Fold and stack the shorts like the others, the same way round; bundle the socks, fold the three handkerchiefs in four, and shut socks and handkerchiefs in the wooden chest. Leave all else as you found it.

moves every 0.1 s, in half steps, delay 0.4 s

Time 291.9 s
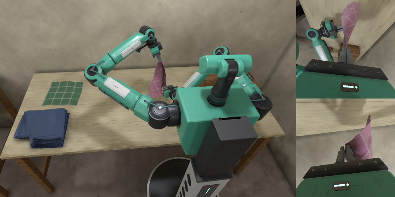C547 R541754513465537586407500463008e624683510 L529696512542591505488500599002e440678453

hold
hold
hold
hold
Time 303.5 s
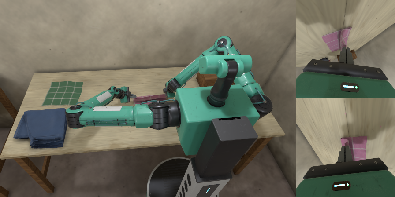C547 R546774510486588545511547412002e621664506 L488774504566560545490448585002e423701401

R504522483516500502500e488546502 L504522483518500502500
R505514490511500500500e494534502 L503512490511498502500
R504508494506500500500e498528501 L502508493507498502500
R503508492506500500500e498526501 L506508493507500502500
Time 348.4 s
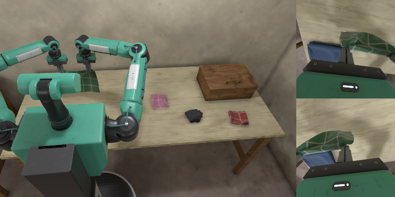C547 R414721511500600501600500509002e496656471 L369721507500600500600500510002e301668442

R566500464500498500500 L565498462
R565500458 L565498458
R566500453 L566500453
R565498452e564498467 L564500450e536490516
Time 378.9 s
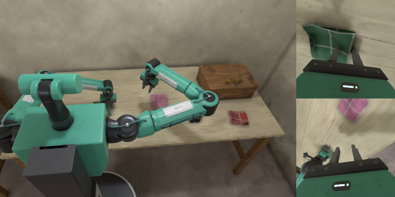C547 R507734483486599510581517443038e579682411 L438791492493600499599507514035e361700464

L490500497
L493502498500500500494
L492500497
L494502496500500500494
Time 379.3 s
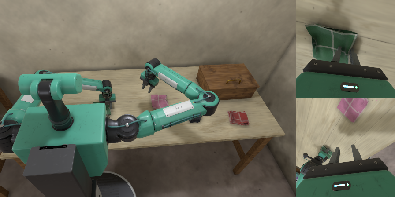C547 R507734483486599510581517443038e579682411 L436791492493600499599507514020e359700464

L493502498
L493502498
L492502497500500500495
L494500496
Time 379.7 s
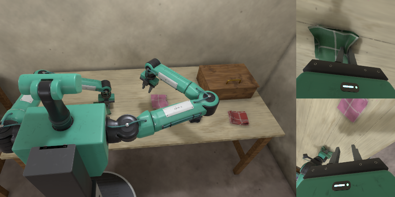C547 R507734483486599510581517443038e579682411 L435791492493600499599507514008e358700464

L495494498
L495486498
L495476498
R499496496 L492468497
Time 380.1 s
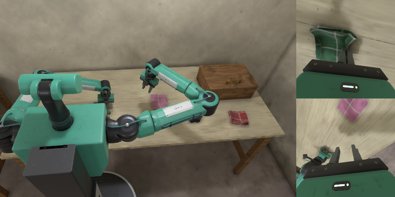C547 R507734483486599510581517443038e579682411 L434791492493600499599507514004e357700464

L489464498e487474501
L484462498
L483458496
L481456495
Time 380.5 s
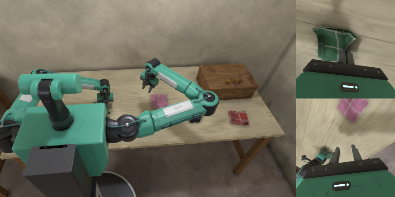C547 R507734483486599510581517443038e579682411 L433788491493600499599507514004e356698464

L479454495499502498500
L474452495500502494500
L467452493502500493500
L465450492502502493500
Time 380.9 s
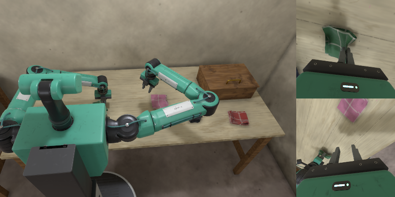C547 R507734483486599510581517443038e579682410 L429778491493600499599507514004e351691464

L460446492500502494500
L460448492500502496500
L474468495
L490488497
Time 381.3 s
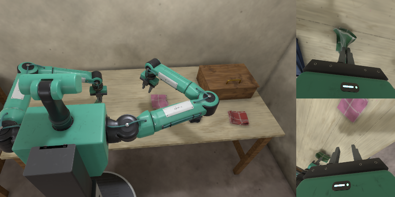C547 R507734483486599510581517443038e579682410 L424769490497600500599503513004e344686463

hold
hold
hold
hold
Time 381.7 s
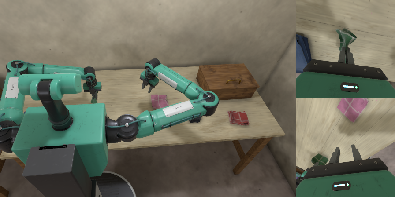C547 R507734483486599510581517443038e580682410 L418761489500600500599500512004e334681461

hold
hold
hold
hold
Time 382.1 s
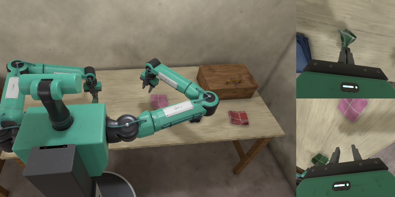C547 R507734483486599510581517443038e580682410 L418761489500600500599500512004e334681461

hold
hold
hold
L477472491
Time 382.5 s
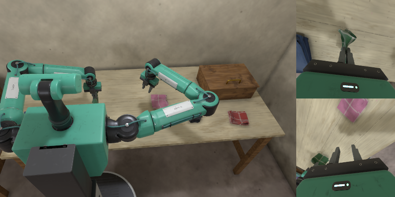C547 R507734483486599510581517443038e580682410 L418761489500600500599500512004e334681461

L458444484
L448432481e448456477
L447438480
L448444481
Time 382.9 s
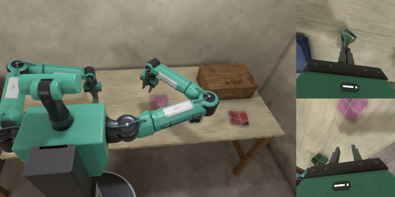C547 R507734483486599510581517443038e580682410 L418761489499600500599501512004e334681461

L449448483
L449456483
L447462484
L446468482
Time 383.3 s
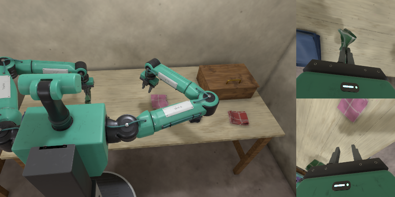C547 R507734483486599510581517443038e580682410 L406746485500600501599500512004e321671455

L445472485
L445476485e456488468
L445478485e457490467
L442478484e457496465
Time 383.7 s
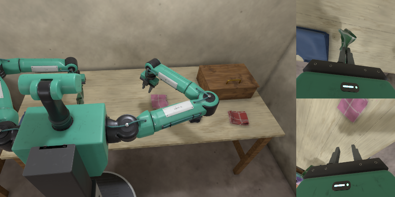C547 R507734483486599510581517443038e580682410 L396739482500600500599500512004e313668450

L442480484e456498463
L442482484e458500463
L441484486e457500461
L441486486e459502460
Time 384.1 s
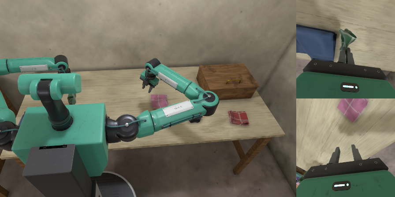C547 R507734483486599510581517443038e580682410 L383733478500600500599500512004e300666440

L441488486e461504459
L440492484e460508457
L443494485e465508460
L465496492
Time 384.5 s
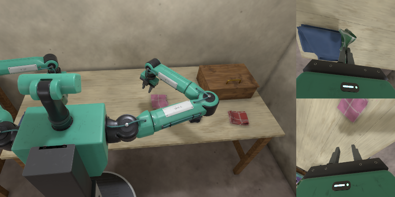C547 R507734483486599510581517443038e580682410 L371730475500600500599500512004e290665431

L488498496
hold
hold
hold
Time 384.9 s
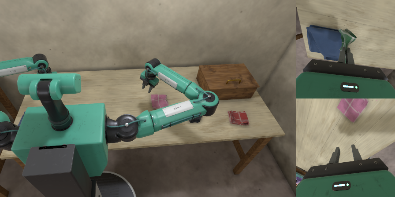C547 R507734483486599510581517443038e580682410 L360729473500600500599500512004e283667423

hold
hold
B500499500
B500495500
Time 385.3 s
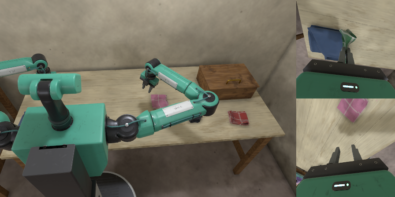C547 R507734483486599510581517443038e580682410 L360729473500600500599500512004e283667423

B501489500
B501483501
B501478501
B501473501
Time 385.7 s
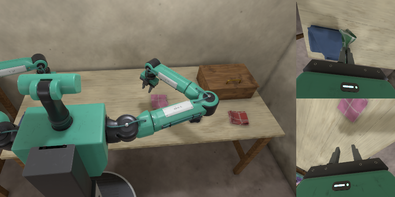C547 R507734483486599510581517443038e580682410 L360729473500600500599500512004e283667423

L501498497 B502468501
B502463501
B502459501
B502454501
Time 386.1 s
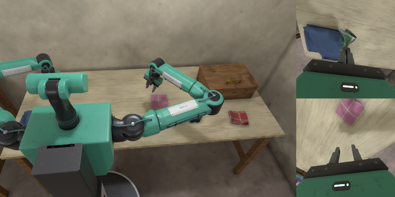C547 R515734485486599510581517444038e586682412 L368729474500600500599500512004e289667424

B502450501
B503446501
B503443502
B503439502
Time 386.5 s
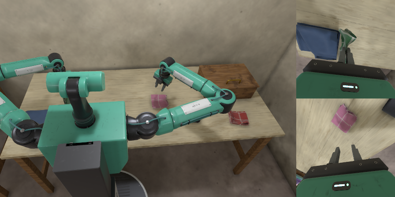C547 R531734488486599510581517444038e601682415 L383729476500600500599500512004e304667426

B503436502
B503433502
B503431502
B504429502
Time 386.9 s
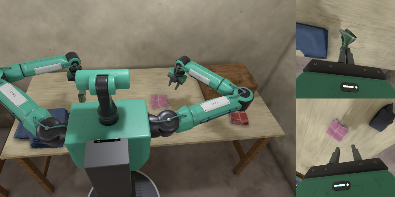C547 R554734492486599510581517444038e624682419 L407729480500600500599500513004e327667429

B504428502
B504427502
B504425502
B504425502
